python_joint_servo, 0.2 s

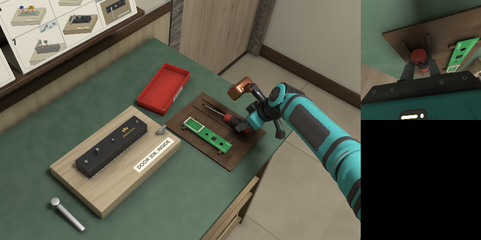R joints 40 2 112 26 48 -59, 611 -372 35, 47 3 -88, -6 100 0, 32. Base. Camera 250 427 992, 41 -52 -75, -72 -69 8
arm.servo_j([0.705, 0.028, 1.955, 0.457, 0.843, -1.022])
arm.gripper.move(0.032)
base.move(0.000, 0.000, 0.000)

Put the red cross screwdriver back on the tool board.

arm.servo_j([0.706, 0.032, 1.967, 0.457, 0.832, -1.028])
arm.gripper.move(0.026)
